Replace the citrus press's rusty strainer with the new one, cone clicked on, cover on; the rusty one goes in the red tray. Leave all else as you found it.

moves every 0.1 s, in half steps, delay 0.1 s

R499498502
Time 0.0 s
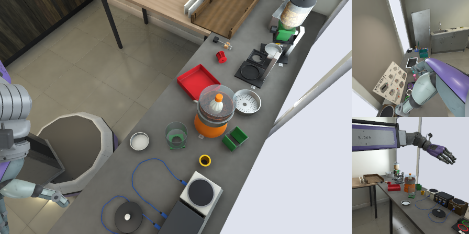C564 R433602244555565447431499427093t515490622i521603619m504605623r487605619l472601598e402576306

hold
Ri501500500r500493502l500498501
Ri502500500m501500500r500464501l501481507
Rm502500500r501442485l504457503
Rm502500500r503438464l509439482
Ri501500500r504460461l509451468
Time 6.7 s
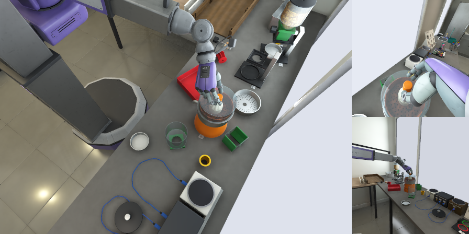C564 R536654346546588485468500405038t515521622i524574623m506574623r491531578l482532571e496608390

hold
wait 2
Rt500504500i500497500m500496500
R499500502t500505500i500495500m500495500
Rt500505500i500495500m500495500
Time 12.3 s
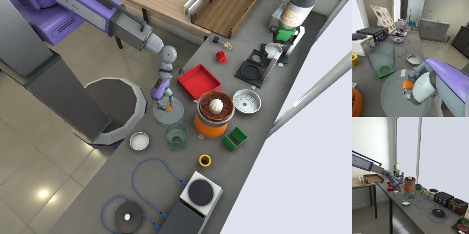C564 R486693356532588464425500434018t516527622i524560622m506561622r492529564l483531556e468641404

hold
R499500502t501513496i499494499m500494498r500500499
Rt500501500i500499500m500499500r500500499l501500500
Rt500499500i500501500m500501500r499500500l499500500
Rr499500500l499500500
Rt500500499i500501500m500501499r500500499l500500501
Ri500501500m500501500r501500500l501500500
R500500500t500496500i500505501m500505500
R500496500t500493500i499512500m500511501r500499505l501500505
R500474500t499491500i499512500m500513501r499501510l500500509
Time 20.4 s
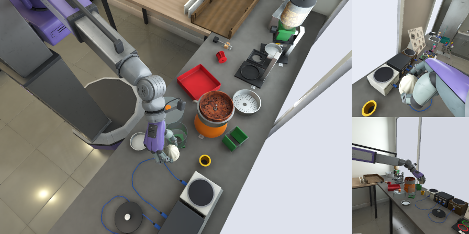C564 R492663294542589482461500408043t514517622i524574623m507576623r492529564l483531557e462613349

R454584451500506500500
R459588455
R464590459500504500500
R467590464t505537486r500500498
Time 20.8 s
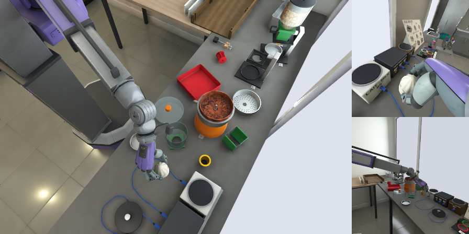C564 R483681283542589482458501409043t513517622i524574623m507576623r492529564l483531557e456628339

R469590468499504502500
R474582475
R484568485
R491550493
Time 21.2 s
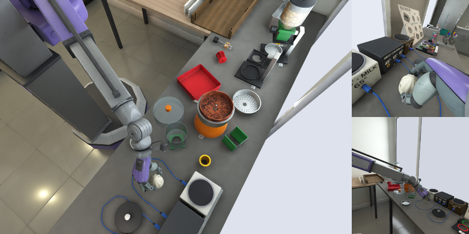C564 R477699277541589481457500410043t514517622i524574623m507576623r492529564l483531557e452645332

R496538499
R499522502
hold
hold
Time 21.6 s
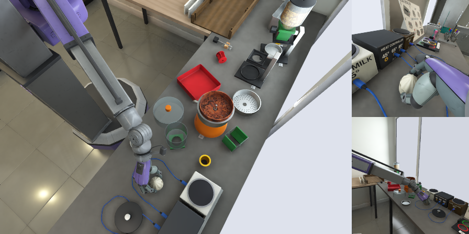C564 R476706276541589480456500410043t515517622i524574623m507576623r492529564l483531557e451653331

R499500502
hold
Rt503528492i498486498m499485496r500500499
R500500503t501510498i499495499m500495499l501500500
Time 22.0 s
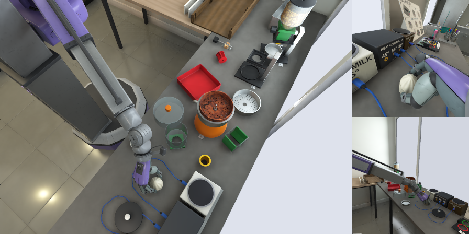C564 R476706276541589480456500410043t515517622i524574623m507576623r492529564l483531557e451653331

Rt499500500i500501500m500501500r499500500l500500499
R500500503t499499500r499500500l500500501
Rm500501500r500500499l500500501
Rt499499500i499500500r501500500
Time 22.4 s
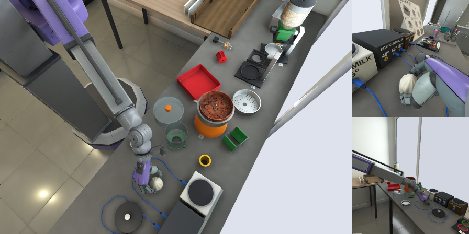C564 R476707276540589480456500410047t516515622i525576623m506578623r492529565l483531556e451653331

Rt499498500i500502500m500503500
Rt499494500i500507500m500507500r500500503l500500502
R499494502t500493500i500509500m500508500r499501506l500500508
R499474502t500497500i499506500m500505500l500500506
R500450503m500501500l500501509
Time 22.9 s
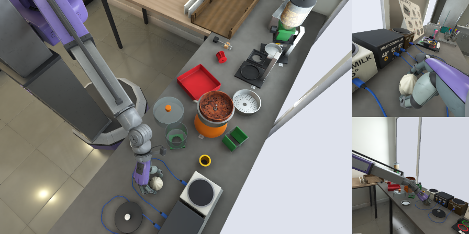C564 R476707276540589480456500410058t515510622i525582623m506584623r492529567l483531559e451653331

R502430504t500502500m500499500r500501503l500501505
R505420509r500501503l500501505
R511410521500498503500r500501503l500502504
R518400535499496507500r500501503l500501502
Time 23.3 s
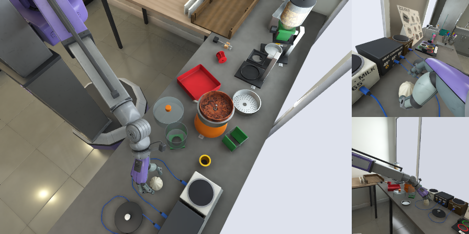C564 R476695277540589480456500410060t515510622i524585623m506585623r492530574l482531566e451643332

R524398544500494510500r500501503l500501502
R527398549501492508500
R528402555501492508500
R531408560500492510500l500500502
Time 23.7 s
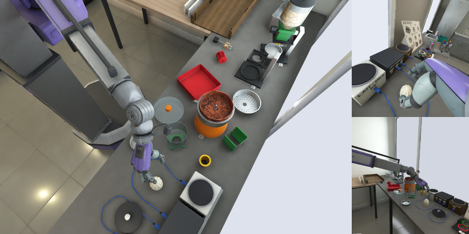C564 R481674285536592482460498408059t515510622i524585623m506585623r492532577l482532569e455624339

R538418571501492511500
R542432579501492511500
R548448591501492511500
R550464595500492513500
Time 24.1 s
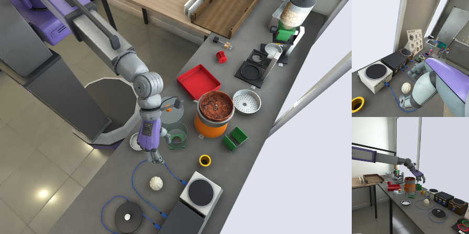C564 R488658298530594484465496406059t515510622i524585623m506585623r492532578l481532570e462609351

R552482599500492513500
R553496600501492511500
R552504602501492511500
R552508602501492511500
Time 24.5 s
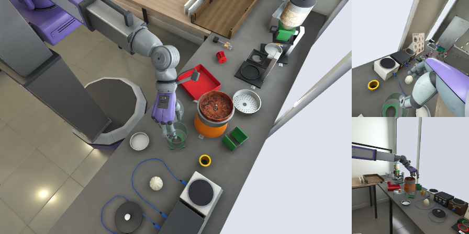C564 R498653318522596486471493405059t515510622i524585623m506585623r492532578l481532571e471605368

R554508603503492510500
R553510600503492510500
R552510602503492510500
R550510598501494508500
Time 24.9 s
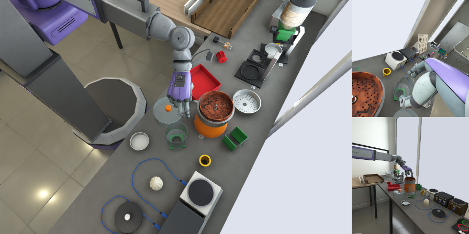C564 R509655339516598488476491403059t515510622i524585623m506585623r492532578l481532571e482606385

R544508586502496507500
R536506571502496504500
R521504544
R508500516502498501500
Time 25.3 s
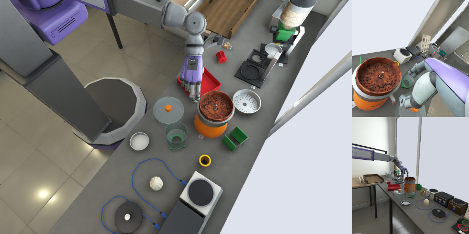C564 R518657357511599489480491402059t515510622i524585623m506585623r492532578l481532571e491607399

hold
hold
R497498500
hold
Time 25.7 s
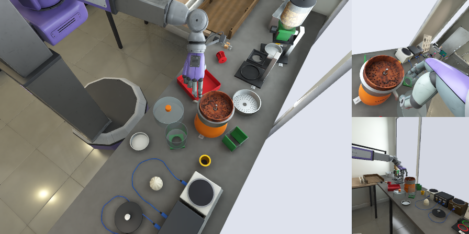C564 R519657359510599489481491402059t515510622i524585623m506585623r492532578l481532571e492607400

hold
hold
R497498500
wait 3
R515502504t500504500i500497500m500497500
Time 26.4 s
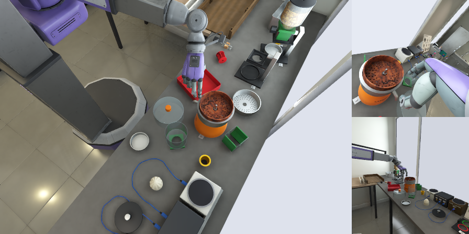C564 R519657359510599489481491402059t515510622i524585623m506585623r492532578l481532571e492607400

R531502506t500507500i500494500m500493500
R539504508t500510500i500491500m500490500
R538504507t500510500i500489500m500489500
R538504507i500489500m500489500
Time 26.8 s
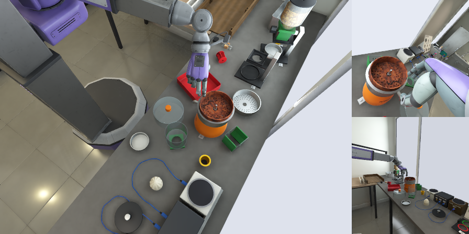C564 R524658359510599489481491402048t515516622i524579623m506579623r492532578l481532571e497608401

R538504507t500504500i500489500m500489500
R537506508t500503500i500494500m500495500
R537510508t500505500i500494500m500495500
R535512507
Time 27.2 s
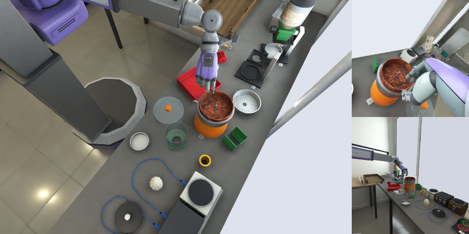C564 R532660361510599489481491402028t515523622i524566623m506566623r492532578l481532571e504609401

R533514506t500505500
R526520505t500505500
R519526505t500504499i500498500m500498500l501500500
R510526503t501509497i499496499m500495498r500499497l501500498
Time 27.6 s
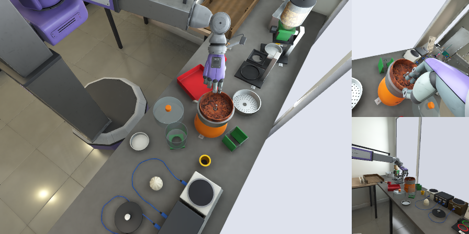C564 R539663362510599489481491402019t515529622i524563623m506563623r492532578l481532571e511613402

R503524502t500502500i500501500m501500500r499500500l501500500
R499520502i500502500m500502500l500500501
R499516502m500503501r500500501
hold
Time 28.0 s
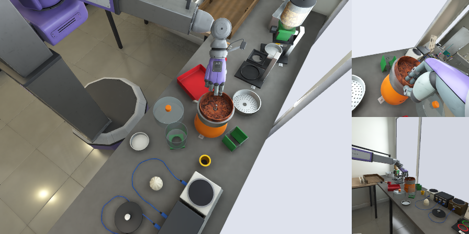C564 R540669362510599489481491402014t515533622i523562623m507562622r491532578l482532570e513617402

hold
hold
R499500502t500505500i500498500m500496500
Rt500506500i500497500m500495500
R499500502t500506500m500495500
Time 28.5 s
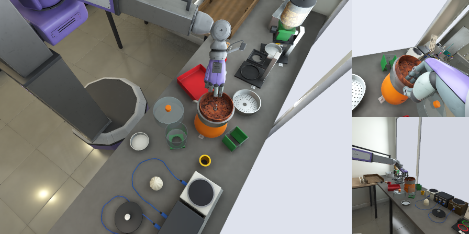C564 R540670362510599489481491402015t515533622i523563623m506563623r492532578l482532571e513618402

Rt500506500i500497500m500495500
Rt500506499i500496499m500495500
Rt500507499i500496499m500495500
Rt500507499i500496499m500495500
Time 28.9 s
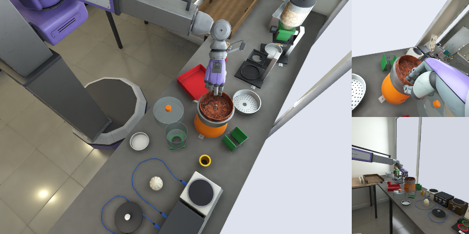C564 R540670362510599489481492402005t515537623i523559622m506556623r492532578l482532571e513618402

Rt500501499i500501500m500500499
Rm500500499
Rt500508497i499500500m499494498l501500500
Rt502518493i499494499m499488496r500499496l501500497
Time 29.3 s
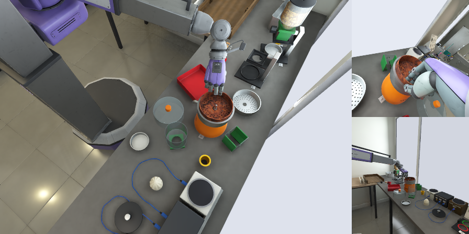C564 R540670362510599489481492402003t515539623i523558622m507556623r492532578l482532571e513618402

Rt503528487i498489497m498484493l502499496
Rt504530484i498489496m498484491r500499496
Rt504531484m497483491r500499496l502500496
R498498499r500499496l502499496
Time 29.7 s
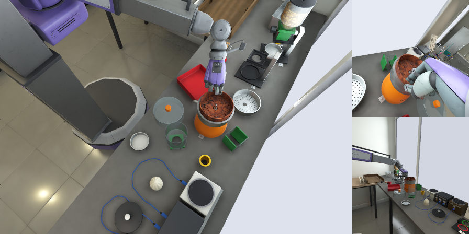C564 R540670362510599490481492402000t516540623i522554621m509553624r492531575l483531567e513618402

R498496499i499492497r500499496
R498488499497500500500r500499496l501499496
R497480500496500499500
R498468503487500497500t505531483r500499496l500500497
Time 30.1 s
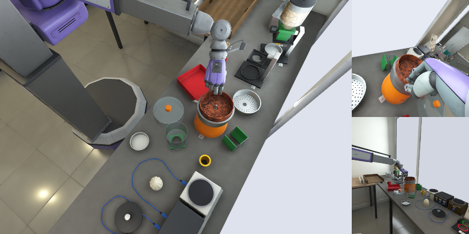C564 R540670362510599489481491402000t515540623i522554621m506553624r492529571l484530562e513618402

R496464505477498494500t504529484i499489496m499482490r500499496l500500498
R498464506471498492500
R498464506471498492500t504528485r500500496l500501498
R498456506474498495500
